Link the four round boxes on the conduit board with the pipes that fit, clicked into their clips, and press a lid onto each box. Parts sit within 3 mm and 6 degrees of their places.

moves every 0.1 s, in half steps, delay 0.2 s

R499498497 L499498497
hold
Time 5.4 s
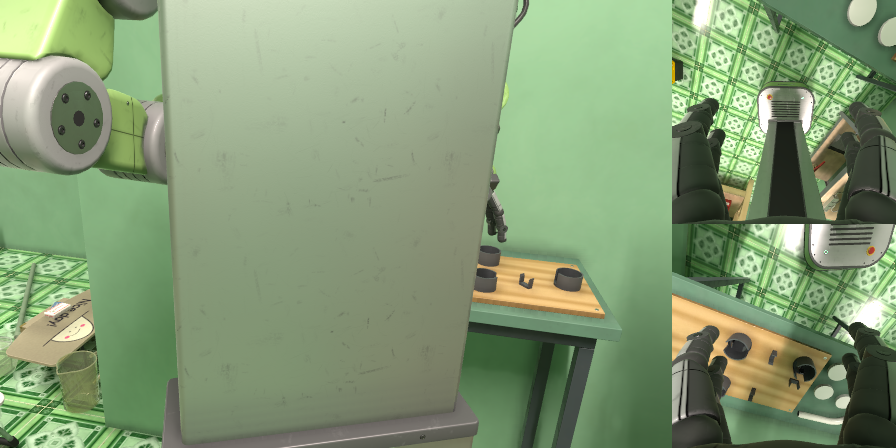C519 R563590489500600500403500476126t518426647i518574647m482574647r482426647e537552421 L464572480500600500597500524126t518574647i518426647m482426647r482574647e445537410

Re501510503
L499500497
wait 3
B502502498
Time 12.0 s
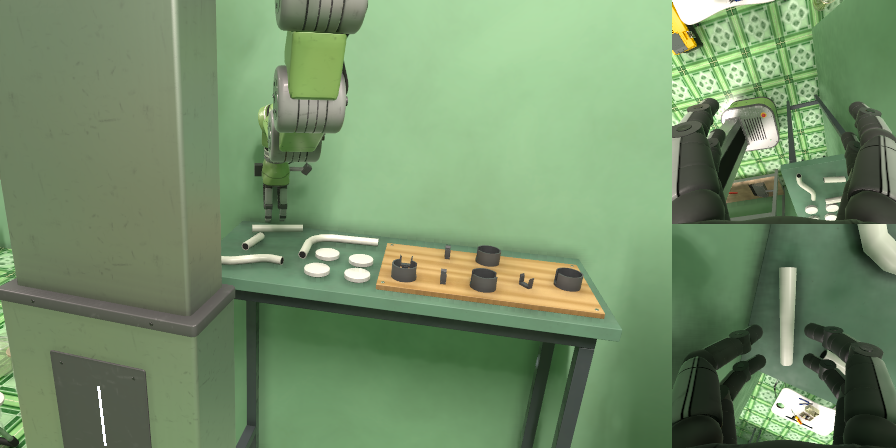C519 R465616587496598521518521404042t518471646i518529647m482529647r482471647e483550498 L347575559500600500544500590126t518574647i518426647m482426647r482574647e384537495

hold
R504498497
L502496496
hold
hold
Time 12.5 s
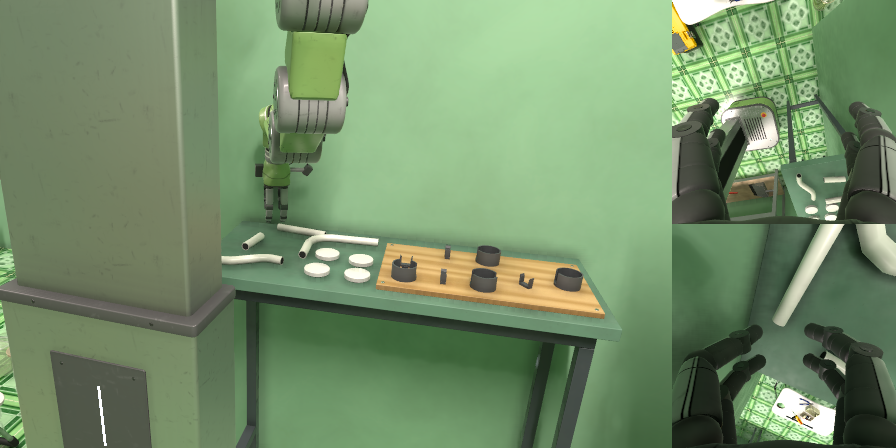C519 R465616587496598521518521404042t518471646i518529647m482529647r482471647e483550498 L347575559500600500544500590126t518574647i518426647m482426647r482574647e384537496

hold
R518498495500514500500
R533498492500528500500
R540498491502534501500 L502498496
R541498489500534500500
R538498490501534498500
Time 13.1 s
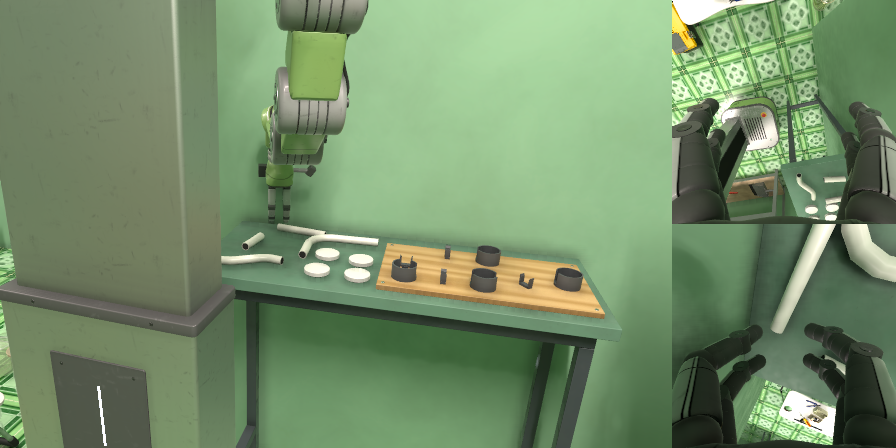C519 R469616586499598522505522402042t518471646i518529647m482529647r482471647e485551496 L347575559500600500544500590126t518574647i518426647m482426647r482574647e384537495

R538500490501534498500
R537500491500534500500
R535498492500532500500
R523500493500520500500
hold
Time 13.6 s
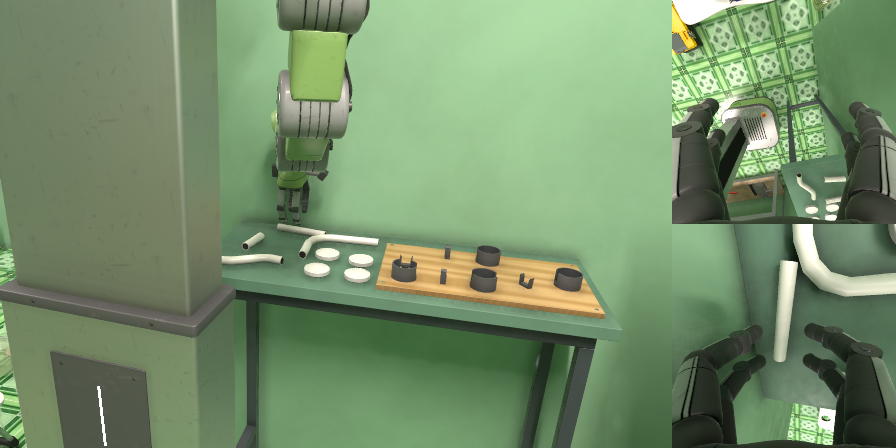C519 R481616584506598521471522407042t518471646i518529647m482529647r482471647e487553494 L347575559500600500544500590126t518574647i518426647m482426647r482574647e384537495

R504498497
hold
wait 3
R499498497
hold
hold
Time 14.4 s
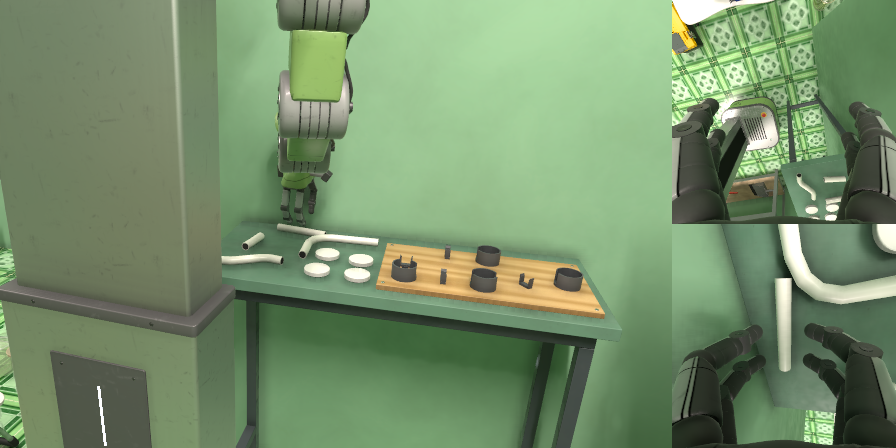C519 R482616584507598521469522408042t518471646i518529647m482529647r482471647e487553494 L347575559500600500544500590126t518574647i518426647m482426647r482574647e384537495

hold
R504520502500502500500t500505500i500494500m500494500r500506500
R506540505
R505544507
R504538506t500504500i500494500m500494500r500506500
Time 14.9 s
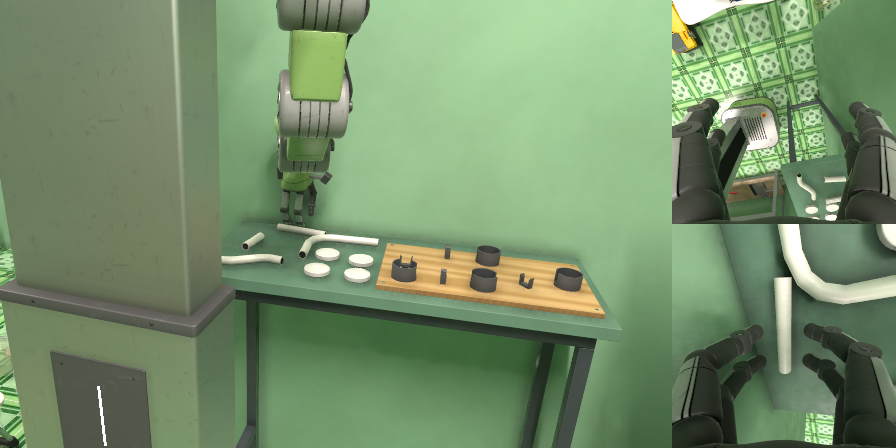C519 R482620585507598521468522408035t518475646i518525647m482525647r482475647e487553495 L347575559500600500544500590126t518574647i518426647m482426647r482574647e384537495

R503528504t500504500i500494500m500494500r500506500
R502516501t500504500i500494500m500494500r500506500
R501506498t500504501i500494500m500494500r500506500
R502500496500500500500t500504501i500494500m500494500r500506500
Rt500505500i500494500m500495500r500506500
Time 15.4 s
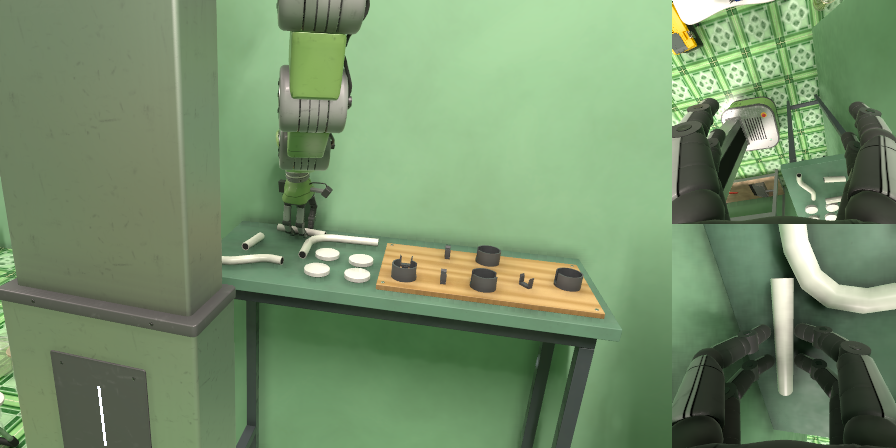C519 R482627586507598521468522408021t518481647i518517647m482517647r482483647e487553498 L347575559500600500544500590126t518574647i518426647m482426647r482574647e384537495

Rt500506499i500497499m500500499r500501499
R501500498t500510496i500487494m500486494r500514494
Rt500525487i500465479m500464479r500536479
Rt500537475i500450460m500449460r500550460
R501494498t500540472i500448454m500447454r500553454
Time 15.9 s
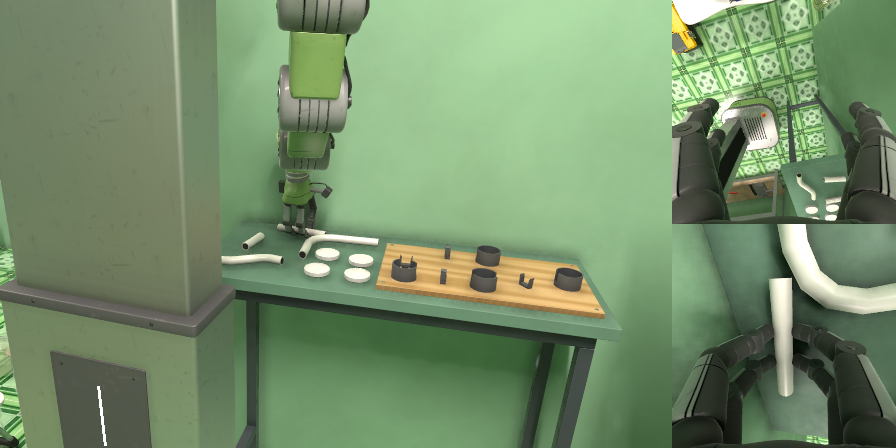C519 R483627586508598520468522408014t518485647i518514646m482515646r482485646e487553498 L347575559500600500544500590126t518574647i518426647m482426647r482574647e384537495

R501478498t500538473m500448455r500552455
R502456496r500552456
R506432492
R515418487500498500500
R537426469
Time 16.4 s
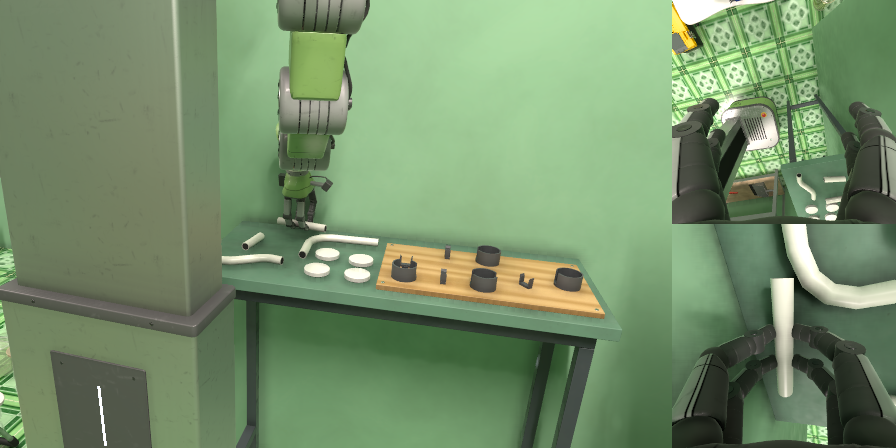C519 R483619586507598521468522408012t519486645i518514646m482514646r482486646e488553496 L347575559500600500544500590126t518574647i518426647m482426647r482574647e384537495

R561446447498496499500
R577472433498496499500
R583490429497496501500
R586500428497496501500
R584500427498496499500
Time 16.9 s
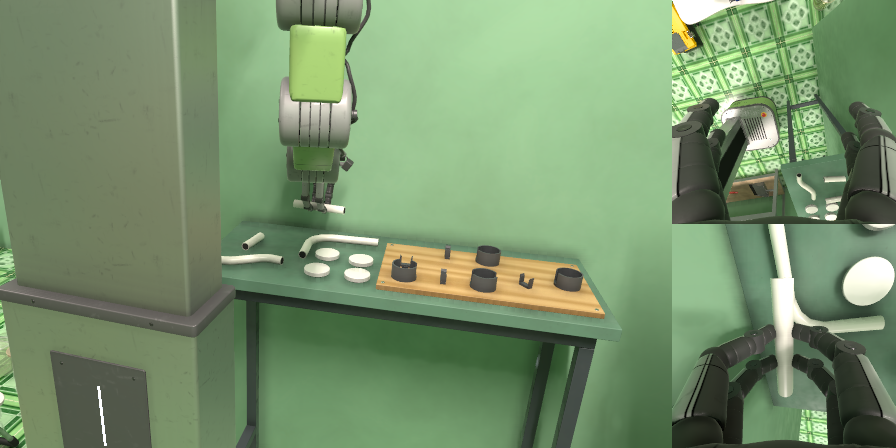C519 R498607573506598521471522407012t519486645i518514646m482514646r482486646e494557483 L347575559500600500544500590126t518574647i518426647m482426647r482574647e384537495

R584502427
R584500427500496500500
R584500427500496500500
R584500427498496499500
R584502427498496499500
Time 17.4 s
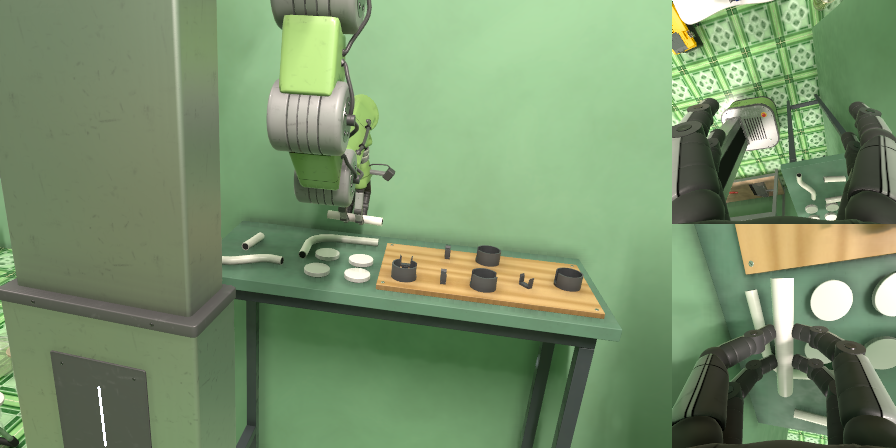C519 R520606554505597522474523406012t519486645i518514646m482514646r482486646e499561467 L347575559500600500544500590126t518574647i518426647m482426647r482574647e383537496

R586502428498496499500
R584502427498496499500
R583498429499496497500
R584500427
R582502427498496499500
